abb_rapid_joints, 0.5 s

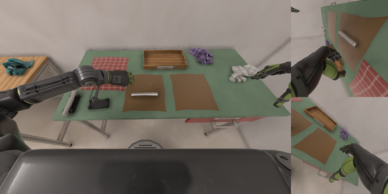R joints 45 136 -42 131 116 -43 9, 291 -422 1116, 0 0 -100, 100 0 0, 96, tips 15 -12 123, 21 106 124, 4 106 125, -13 107 122, -28 104 102. L joints 64 58 -76 124 56 -42 -44, 476 122 958, 74 0 -68, 12 98 13, 45, tips 15 -17 124, 21 -77 125, 4 -77 125, -13 -77 121, -27 -79 109. Torso joints 434. Base. Head 0 58. Camera 90 -1 1388, 53 0 -85, 0 -100 0
T_ROB_R: MoveAbsJ [45.2,135.6,-42.0,131.4,115.8,-42.6,8.9], vmax, fine, tool0;
T_ROB_R: g_MoveTo 96.0;
T_ROB_R: Set_thumb [14.9,-12.0,123.1];
T_ROB_R: Set_index [21.1,105.6,124.2];
T_ROB_R: Set_middle [3.9,106.3,125.3];
T_ROB_R: Set_ring [-12.5,106.7,121.6];
T_ROB_R: Set_little [-28.2,104.4,102.2];
T_ROB_L: MoveAbsJ [64.2,57.9,-75.9,123.8,56.1,-41.5,-43.6], vmax, fine, tool0;
T_ROB_L: g_MoveTo 44.6;
T_ROB_L: Set_thumb [14.8,-17.1,124.2];
T_ROB_L: Set_index [20.7,-76.6,125.2];
T_ROB_L: Set_middle [4.2,-76.7,125.2];
T_ROB_L: Set_ring [-12.7,-76.9,121.4];
T_ROB_L: Set_little [-27.4,-78.6,109.3];
Set_torso [433.9];
Set_base [0.0,0.0,0.0];
Set_head [-0.1,58.0];

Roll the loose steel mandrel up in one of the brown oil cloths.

T_ROB_L: MoveAbsJ [64.3,56.1,-74.7,125.6,77.7,-53.7,-26.3], vmax, fine, tool0;
T_ROB_L: g_MoveTo 44.7;
T_ROB_L: Set_thumb [15.4,-16.6,124.3];
T_ROB_L: Set_index [20.7,-77.5,125.8];
T_ROB_L: Set_middle [3.8,-77.2,124.4];
T_ROB_L: Set_little [-27.5,-78.7,109.3];
Set_base [-0.2,-0.2,0.0];
Set_head [0.0,58.0];
